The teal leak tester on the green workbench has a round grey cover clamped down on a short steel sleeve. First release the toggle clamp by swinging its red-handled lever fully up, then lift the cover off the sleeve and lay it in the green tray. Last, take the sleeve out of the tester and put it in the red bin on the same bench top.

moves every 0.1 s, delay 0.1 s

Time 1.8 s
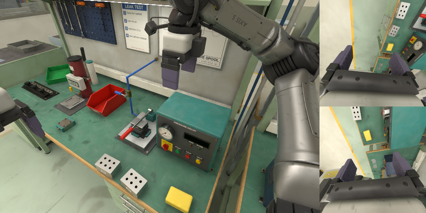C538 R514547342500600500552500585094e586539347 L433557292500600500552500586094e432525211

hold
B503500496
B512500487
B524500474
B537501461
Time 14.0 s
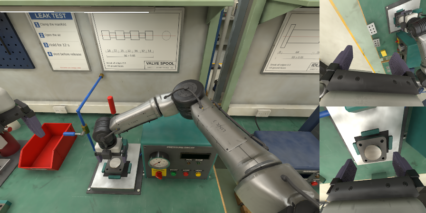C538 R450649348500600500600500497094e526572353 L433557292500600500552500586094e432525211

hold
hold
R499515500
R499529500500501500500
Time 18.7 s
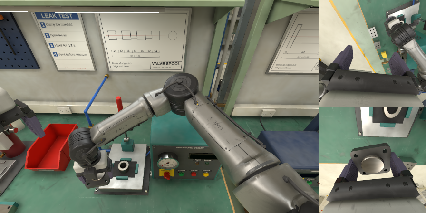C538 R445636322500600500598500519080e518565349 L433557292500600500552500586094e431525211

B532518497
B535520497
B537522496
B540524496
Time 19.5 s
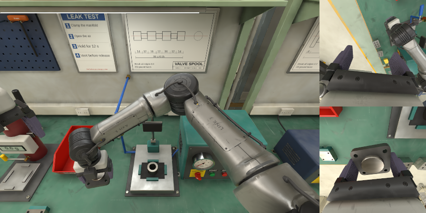C538 R445636322500600500598500519080e518565349 L433557292500600500552500586094e432525211

B554532495
B556534494
B557536494
B559538494
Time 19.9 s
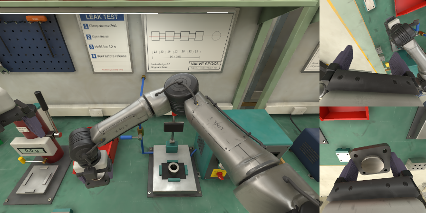C538 R445636322500600500598500519080e518565349 L433557292500600500552500586094e431525211

B560538494
B561539494
B562540494
B563541494
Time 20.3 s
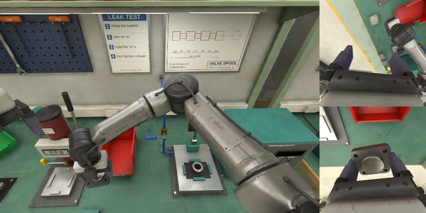C538 R445636322500600500598500519080e518565349 L433557292500600500552500586094e432525211

B564542494
B564543493
B564544493
B564544493
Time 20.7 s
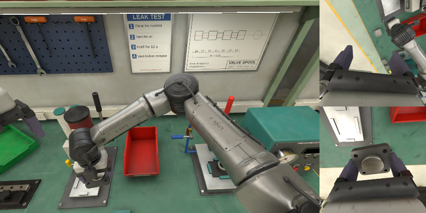C538 R445636322500600500598500519080e518565349 L433557292500600500552500586094e432525211

B564544494
B564545494
B564545494
B563545493
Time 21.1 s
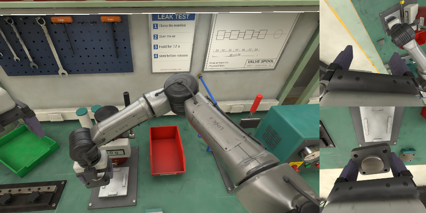C538 R445636322500600500598500519080e518565349 L433557292500600500552500586094e432525212

B562545493
R500498500 B561544494
B560543494
B558543494
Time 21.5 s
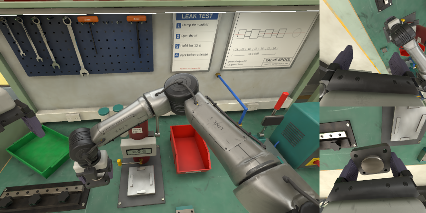C538 R445636322500600500598500519080e518565349 L433557292500600500552500586094e432525211

B556543494
B554541494
B553539495
B551539495
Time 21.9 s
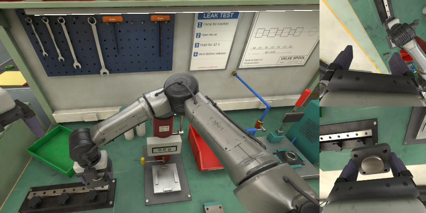C538 R445636322500600500598500519080e518565349 L433557292500600500552500586094e432525211

B548538495
B546536495
B544534495
B541533495
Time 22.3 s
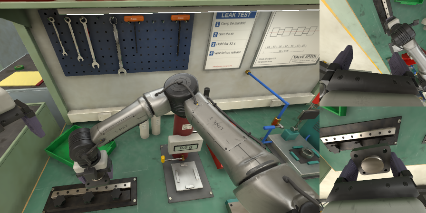C538 R445636322500600500598500519080e518565349 L433557292500600500552500586094e432525211

B538531496
B536528497
B533526497
B530525496
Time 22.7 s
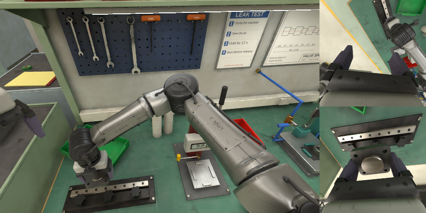C538 R445636322500600500598500519080e518565349 L433557292500600500552500586094e432525211

B527522497
B524520497
B521517498
B518515498
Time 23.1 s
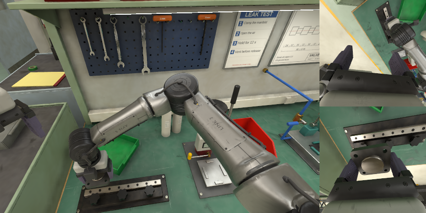C538 R445636322500600500598500519080e518565349 L433557292500600500552500586094e432525212

B514512499
B511509499
B508506499
B505504499
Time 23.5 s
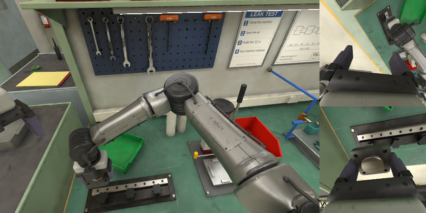C538 R445636322500600500598500519080e518565349 L433557292500600500552500586094e432525211

hold
hold
hold
hold
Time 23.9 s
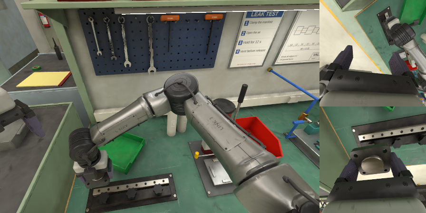C538 R445636322500600500598500519080e518565349 L433557292500600500552500586094e432525211

hold
hold
hold
R501503515
R501509531
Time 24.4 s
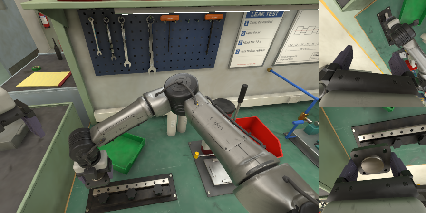C538 R445636322500600500598500519080e518565349 L433557292500600500552500586094e432525211

R503514543
R503515547
R503516549
R502516549
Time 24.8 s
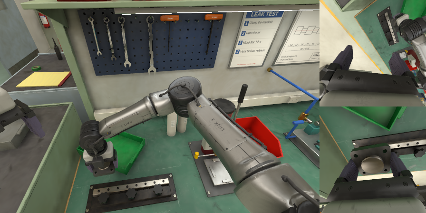C538 R447643340500600500598500519080e523571352 L433557292500600500552500586094e432525211

R502516549
R503515548
R503515548e498511499
R502515548e494512497
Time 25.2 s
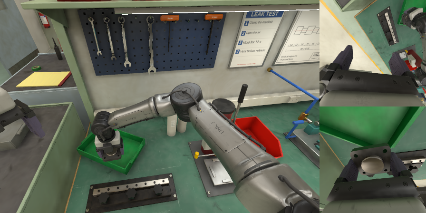C538 R448650360500600500598500519080e523576352 L433557292500600500552500586094e432525211

R501514543e491513496
R501511536e492511495
R501506521
hold
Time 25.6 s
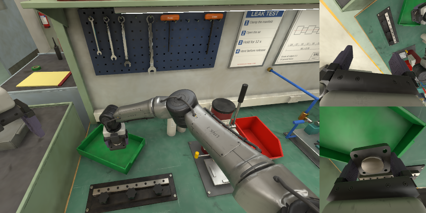C538 R449657377500600500598500519080e520582350 L433557292500600500552500586094e432525212

hold
hold
hold
hold
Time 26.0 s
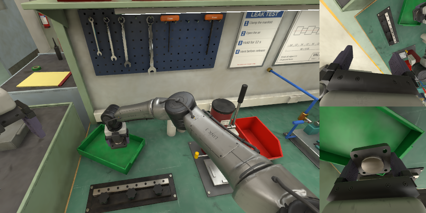C538 R449657377500600500598500519080e520582350 L433557292500600500552500586094e431525211

R499512501
R499528501500500501500
R500538500
R500535500
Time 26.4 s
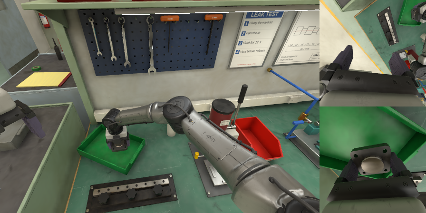C538 R449667377500600500598500519080e518588348 L433557292500600500552500586094e431525212

R499527501
R499517501
R499511501
R500508501
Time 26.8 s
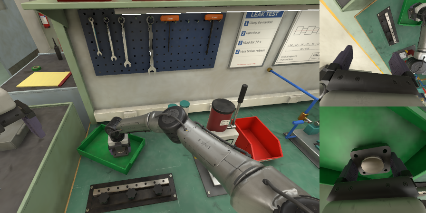C538 R449677377500600500598500519080e515595345 L433557292500600500552500586094e432525211

hold
R499499501
hold
hold
R500501500500500500514
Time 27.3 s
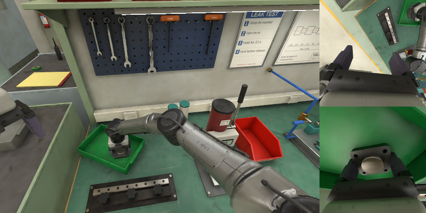C538 R449678377500600500598500519080e514596345 L433557292500600500552500586094e431525211

hold
hold
hold
hold
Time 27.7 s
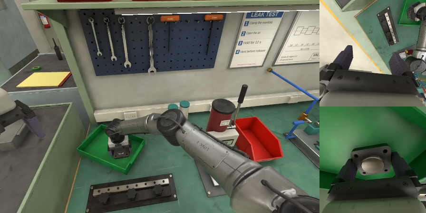C538 R449679377500600500598500519094e514596345 L433557292500600500552500586094e432525211

R500500500
R500497500
R500483500
R501467500
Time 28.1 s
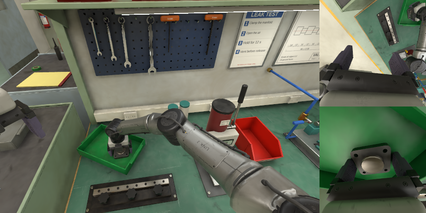C538 R449676377500600500598500519094e515594346 L433557292500600500552500586094e432525211

R504455496
R508454488500499500500
R515463476500495500500
R520473466499491500500e532472513
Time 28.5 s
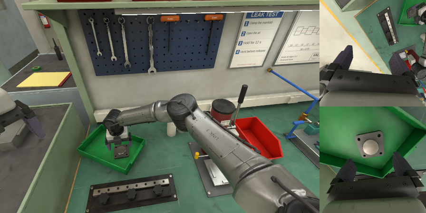C538 R452658372499600501598500522094e525581352 L433557292500600500552500586094e432525211

R524480460499490500500
R525481458500490499500
R527482456500490499500
R526481456499490500500
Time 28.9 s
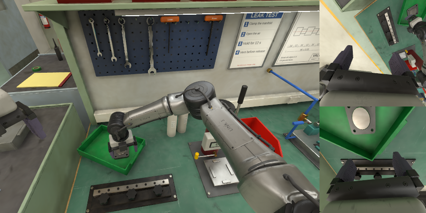C538 R462650355500600501593500536094e538573356 L433558292500600500552500586094e431525211

R526481457499490500500
R526481456499491499500
R526482456499491499500
R526482457499490499500e516490501
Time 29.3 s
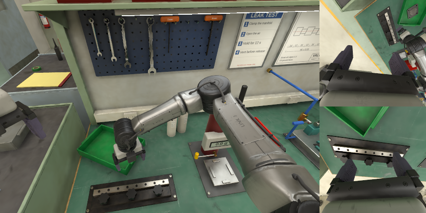C538 R473642337499600500588500548094e548570357 L433558292500600500552500586094e431525211

R524483461500491500500e512490500
R521485466500493500500
R512491479499495499500
R504497492499498499500
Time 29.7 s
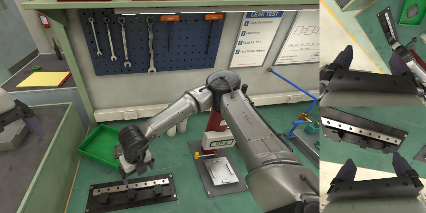C538 R482636323499600500582500557094e552566358 L433557292500600500552500586094e432525211

hold
hold
hold
hold
B498499498
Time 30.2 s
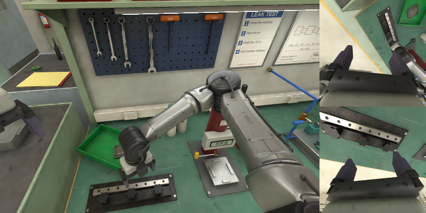C538 R482636323500600500582500557094e552566358 L433557292500600500552500586094e432525211

B494495490
B488490480
B481484468
B475478458
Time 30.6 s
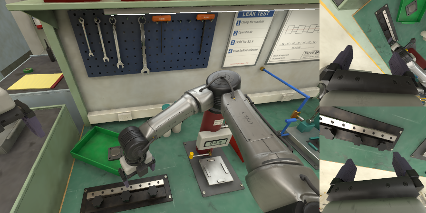C538 R481636323500600500582500557094e552566358 L433557292500600500552500586094e432525211

B470472448
B466466440
B463460434
B461454427
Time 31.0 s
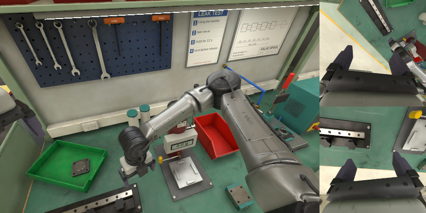C538 R481636323500600500582500557094e552566358 L433557292500600500552500586094e432525212

B461449423
B462444420
B465440418
B469439418
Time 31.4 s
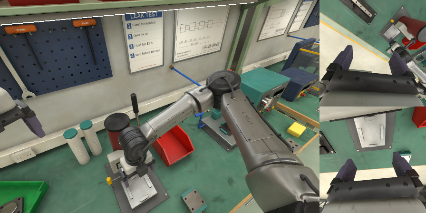C538 R482636323500600500582500557094e552566358 L433557292500600500552500586094e432525212

B473439420
B477440423
B482443428
B488449435
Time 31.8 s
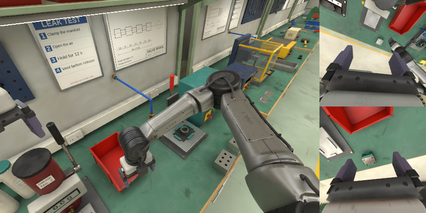C538 R482636323500600500582500557094e552566357 L433557292500600500552500586094e431525211

B492455442
B494461450
R500501499 B497468459
B499477469
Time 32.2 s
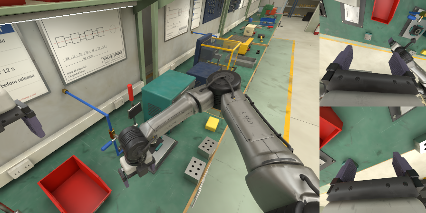C538 R482636323500600500582500557094e552566357 L433557292500600500552500586094e431525211

B499485480
hold
hold
hold
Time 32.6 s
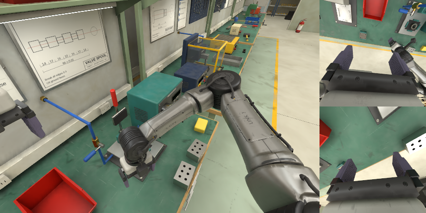C538 R482636323500600500582500557094e552566358 L433557292500600500552500586094e432525211

hold
hold
hold
hold
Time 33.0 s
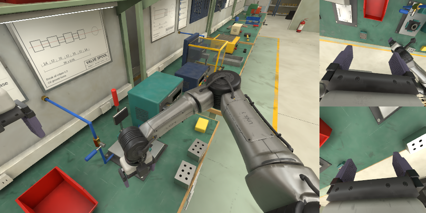C538 R482636323500600500582500557094e552566358 L433557292500600500552500586094e432525211

R498505514500497500480
R497510529500493500500
R496514539500491500500
R496516543500490500500
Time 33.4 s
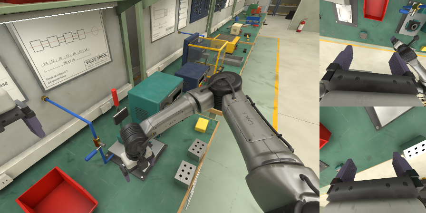C538 R480639333500600500577500564093e554568358 L433557292500600500552500586094e432525211

R495516545500490500500
R495516546501490500500
R495516545501490501500e497504500
R495517546500489500500
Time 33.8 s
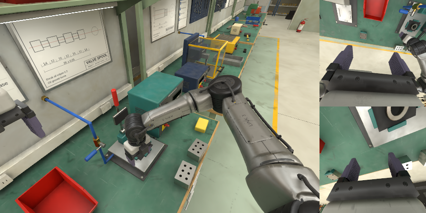C538 R479646352500600500567500574074e554571358 L433557292500600500552500586094e432525211

R495516546500489500500
R495516544501490500500
R496514540501491501500
R496511533501492501500
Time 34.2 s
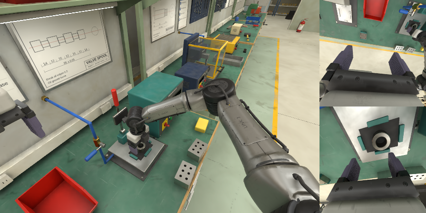C538 R477653371500600499555500584074e550574358 L433557292500600500552500586094e432525211

R497507519
R498502506
R500500500
hold
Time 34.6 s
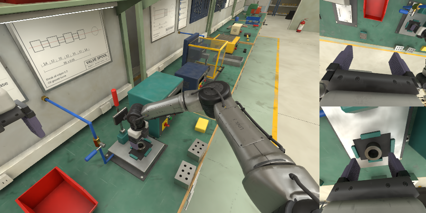C538 R476655376500600500551500586074e549576358 L433557292500600500552500586094e432525211

hold
hold
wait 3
R500516499
R501530499499500499460
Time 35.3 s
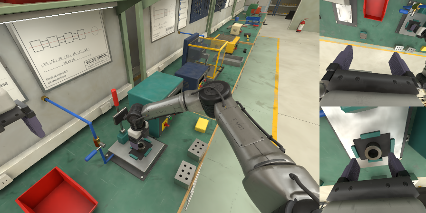C538 R476655376500600500552500586074e548576358 L433557292500600500552500586094e432525211

R501532499499500499460
R500522499500500500460
R500511500
R500504500500500500460
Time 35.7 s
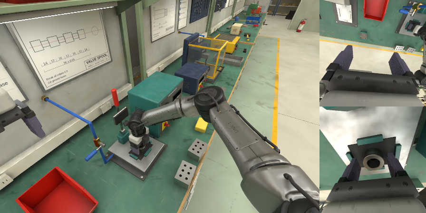C538 R476666375501600500552500586061e545581357 L433557292500600500552500586094e432525211

R500500500500500500460
R500500500500500500460
R500500500500500500490
R500500500500500500490
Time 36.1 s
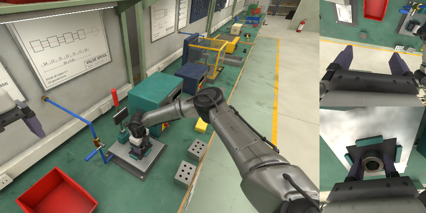C538 R476667376501600500552500586050e545581357 L433557292500600500552500586094e432525211

R500500500500500500490
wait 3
R499483499e503488501
R498466495
R491460484
R486466470
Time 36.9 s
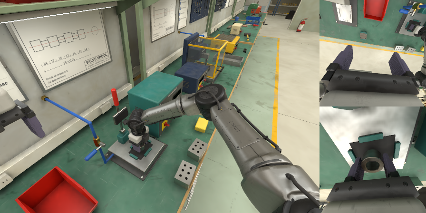C538 R476658374500600500552500586050e547576357 L433557292500600500552500586094e432525211

R481476458
R478484453
R476489453e478493497
R473490453e473492495
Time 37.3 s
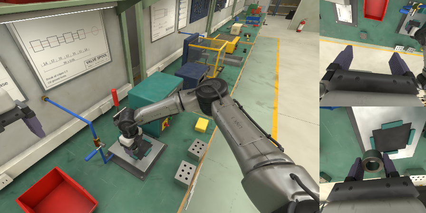C538 R468649356501600500552500586050e542572357 L433557292500600500552500586094e431525211

R470491456e467494493
R468493457e465496491
R464492460e460497488
R462494462e457499485
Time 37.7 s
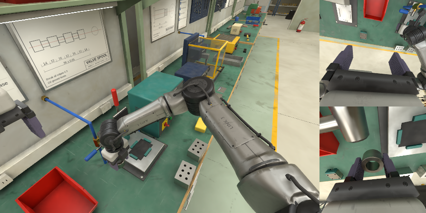C538 R455646338501600500552500586050e527570353 L433557292500600500552500586094e432525211

R460494464e458500483
R459495465e457501480
R458496466e457502477
R457497466e458501474
